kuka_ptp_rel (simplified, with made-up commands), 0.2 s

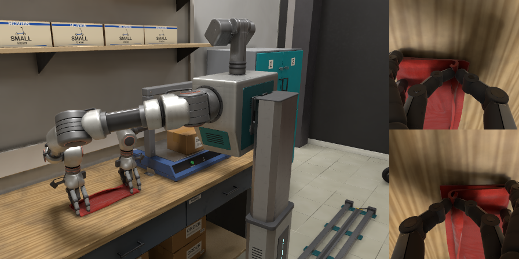R joints 69 -10 -93 48 -114 74 71, 568 123 35, 14 -2 -99, -98 14 -14, 0, tips 0 -12 145, 23 78 145, 0 6 147, -23 78 145. L joints 82 50 -115 73 -89 51 17, 605 384 34, 14 -2 -99, 98 -14 14, 0, tips 0 11 145, 23 -78 145, 0 -7 147, -23 -78 145. Torso joints 847. Base. Camera -531 1085 706, 56 -78 -27, -81 -58 0

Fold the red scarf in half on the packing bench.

R: PTP_REL {A1 0.12, A2 0.05, A3 0.05, A4 0.12, A5 0.06, A6 0.12, A7 0.02}
R: SET_thumb({thumb_x 0.0, thumb_y -22.5, thumb_z 8.0})
R: SET_index({index_x 0.0, index_y 15.2, index_z -8.8})
R: SET_middle({middle_x 0.0, middle_y 32.8, middle_z 15.8})
R: SET_ring({ring_x 0.0, ring_y 15.1, ring_z -8.7})
L: PTP_REL {A1 0.09, A2 0.03, A3 0.02, A4 0.08, A5 -0.01, A6 0.10, A7 0.03}
L: GRIP(2.1)
L: SET_thumb({thumb_x 0.0, thumb_y 25.1, thumb_z 8.5})
L: SET_index({index_x 0.0, index_y -15.3, index_z -8.8})
L: SET_middle({middle_x 0.0, middle_y -33.5, middle_z 14.9})
L: SET_ring({ring_x 0.0, ring_y -14.0, ring_z -8.2})
